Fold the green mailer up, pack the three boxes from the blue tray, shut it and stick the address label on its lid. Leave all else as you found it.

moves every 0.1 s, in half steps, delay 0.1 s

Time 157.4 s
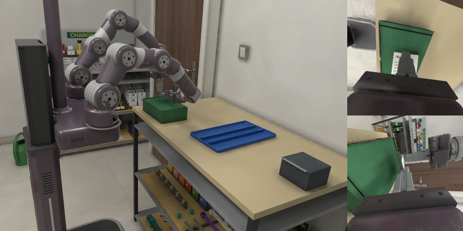C520 R499603621450520584489402517000e488546538 L487606638506600504586493551000e434510606

R498500499
R498504499 L498500499
R495526490494500498500 L502508494
R492548485488502495500 L505516488
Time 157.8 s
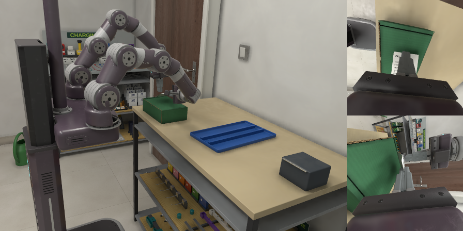C520 R499605620450523584488403519000e488547538 L488607638506600503586493551000e434511606

R493548489490502497500 L506520487
R497534495493500496500 L508522488498502499500
R500522497494500495500 L505530491
R498516499494500495500 L502536494
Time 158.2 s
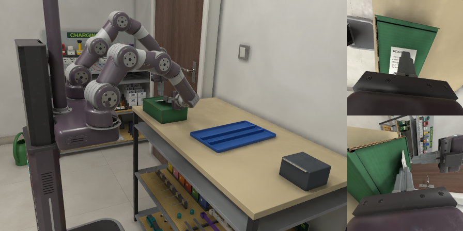C520 R498614619452529583485404525000e488549538 L489613636506600503586493550000e437513607

R498508499 L498536496
L498532499
L498520499
R497498497500500500510
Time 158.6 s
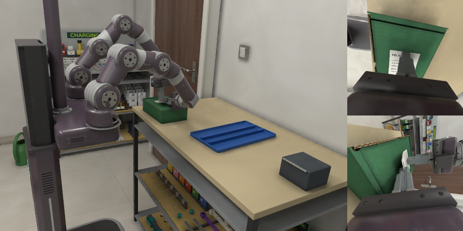C520 R498615619452531582484405527000e488549539 L489619636506600503586493550000e440516608

hold
hold
R500498497
R504498493
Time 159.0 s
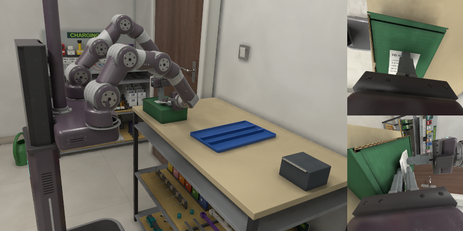C520 R498615619452531582484405527010e488549539 L489619636506600503586493550000e440516608

R516494472
R530488444
R541472424
R544456417500500500530
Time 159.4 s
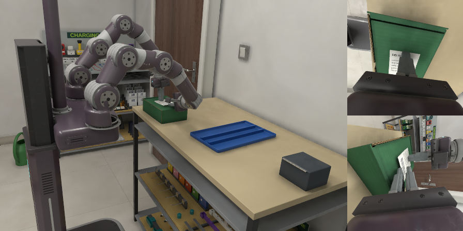C520 R504612608453531582484405527010e491546532 L489619636506600503586493550000e440516608

R544440417
R541434424e505466451 L498504499
R523456454e502480470 L500492497
R506482484e502494491 L501480493
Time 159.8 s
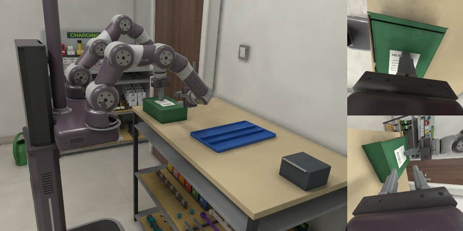C520 R513601594453531582484405527040e492539523 L489618636506600503586493550000e439516608

Re503500500 L511482475
L519496459
R498498499 L516510469
L505522488
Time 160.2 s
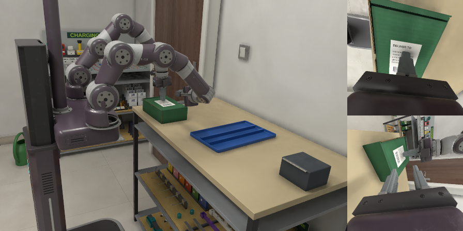C520 R513600594452531582484405527040e492538523 L493618630506600503586493550000e441515605

L498518499
L497504500
L498492499500500500500
L500480494
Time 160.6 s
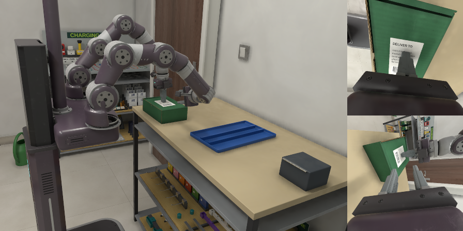C520 R513601594452531582484405527040e492539523 L493619629506600503586493550000e441516605

L511482475
L519494459
L516512469
L506522490
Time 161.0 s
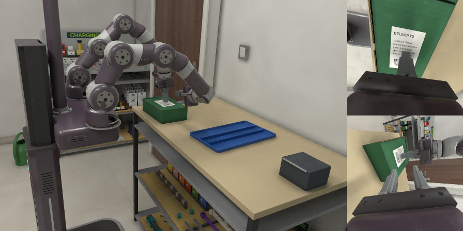C520 R513600594452531582484405527040e492539523 L496618624506600503586493550000e443516601

L498516499
L497504500
L497492500
L500480494
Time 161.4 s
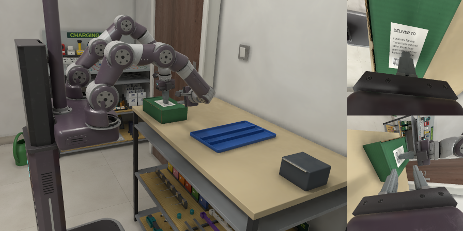C520 R513601594452531582484405527040e492539523 L497619623506600503586493550000e443516602

L512482476
L519494459
L516512469
L505522488
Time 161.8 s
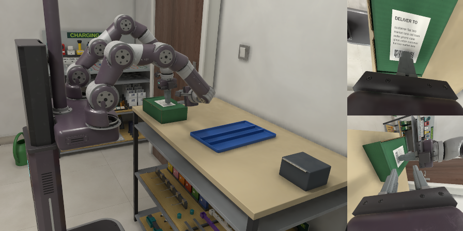C520 R513600594452531582484405527040e492539523 L500618617506600503586493550000e445516598

L498516499
L497504500
L497486500
L497468500
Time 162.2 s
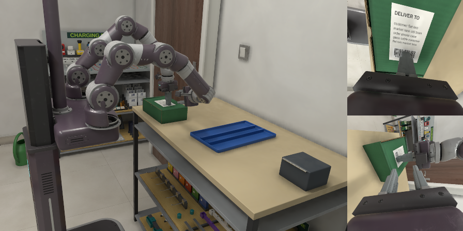C520 R513601594452531582484405527040e492539523 L500618617506600503586493550000e445516598

L497470500
hold
hold
hold
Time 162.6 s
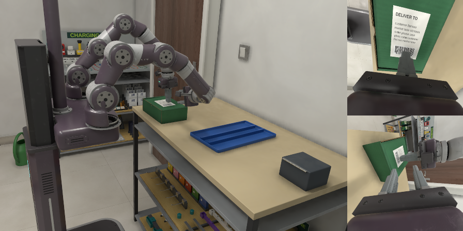C520 R513600594452531582484405527040e492539523 L500614617506600503586493550000e443515598

hold
hold
R515476473498500499540 L497464500500492500540
R531454448496498499540 L492434501500480500540
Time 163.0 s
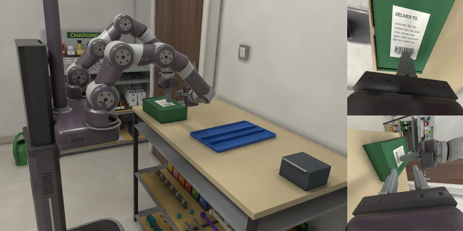C520 R514599592452531582484405527057e493538522 L500612618506600503585493552002e442514598

R536450442496498499537 L467430501496460499540
R530458452497498497500 L442444503494440498540
R515474473497500497500 L424460506494432498540
L415472507494428498523
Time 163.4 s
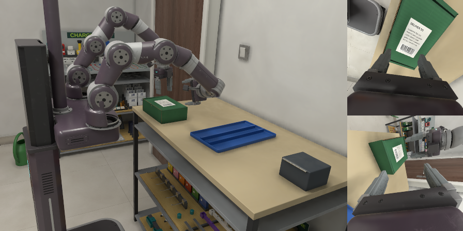C520 R521590582452534581483406530094e494533516 L490600618507600503558494581082e430505595

L414480505493428496500
L411484506493428496500
L411486506494430498500
L412488504495430496500
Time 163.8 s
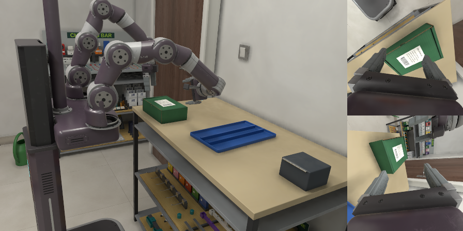C520 R521590582452534581483406530094e494533516 L471596619509600502509497600094e415498592

R498498499 L412488504497428495500
L412488504498430496500
L422490505498438496500
L439492503500452497500
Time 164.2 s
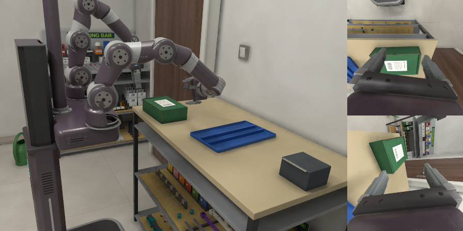C520 R521590582452534581483406530094e494533516 L453594620512599506459500591094e400495585

L466496503501472498500
L487498500500490500500
hold
hold
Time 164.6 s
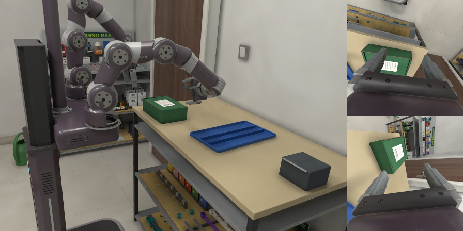C520 R521590582452534581483406530094e494534516 L449593620512599507448500585094e397494583

hold
hold
hold
hold
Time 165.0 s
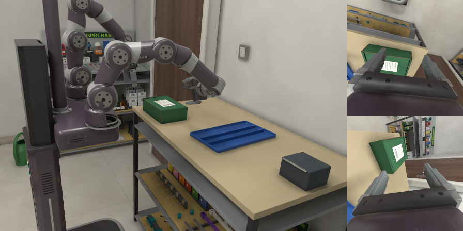C520 R521590582452534581483406530094e494533516 L449593620512599507448500585094e397494583

hold
hold
hold
hold
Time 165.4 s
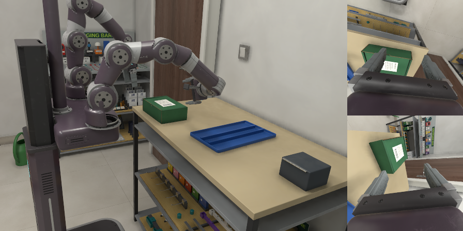C520 R521590582452534581483406530094e494533516 L449593620512599507448500585094e397494583

done
